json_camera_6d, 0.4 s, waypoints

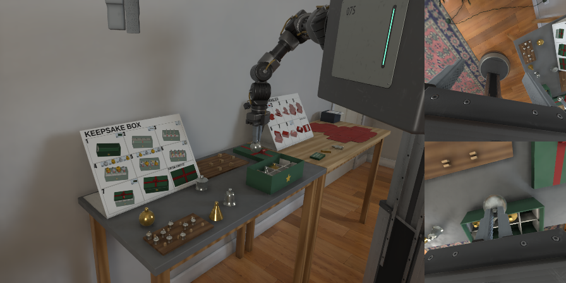R 195 -11 1290, -3 95 31, 72 -20 67, 11. L -125 -172 426, -3 95 31, -8 -31 95, 110. Base. Camera 546, 3 -95 -31
{"right": {"position": [0.195, -0.011, 1.290], "rotation": [-0.698, -0.244, 0.673, 0.716, -0.199, 0.670], "gripper": 0.011}, "left": {"position": [-0.125, -0.172, 0.426], "rotation": [-0.996, -0.004, -0.090, -0.085, -0.312, 0.946], "gripper": 0.110}, "base": [0.000, 0.000, 0.000]}

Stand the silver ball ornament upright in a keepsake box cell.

{"right": {"position": [0.317, -0.001, 1.298], "rotation": [-0.699, -0.242, 0.673, 0.715, -0.199, 0.670], "gripper": 0.000}, "left": {"position": [-0.125, -0.172, 0.427], "rotation": [-0.996, -0.005, -0.091, -0.085, -0.311, 0.947], "gripper": 0.110}, "base": [0.000, 0.000, 0.000]}
